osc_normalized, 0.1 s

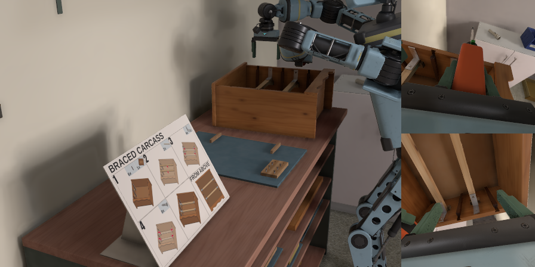R 595 -218 264, -1 1 -100, 100 -8 -1, 110. L 425 -225 251, 5 -91 -41, -100 -5 -1, 42. Base. Camera -6 1961 750, 37 -85 -36, -92 -39 -2

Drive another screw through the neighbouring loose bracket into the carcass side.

[0.000, 0.000, 0.000, 0.000, 0.000, 0.000, -1.00, 0.000, 0.000, 0.000, 0.000, 0.000, 0.000, 0.42, 0.043, 0.100, -0.011]
